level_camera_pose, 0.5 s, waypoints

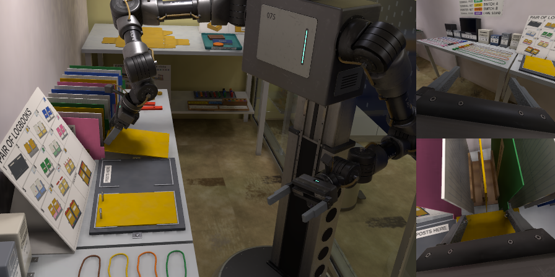R -293 695 1366, -57 82 3, -10 -11 99, 85. L 233 667 941, -78 17 -61, -58 18 79, 110. Base. Camera 1616, 2 46 89, 100 -5 0
R427674592443582503490489599085 L558667485422517439442518579110 B500500500

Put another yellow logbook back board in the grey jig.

R435674587445583502489491599070
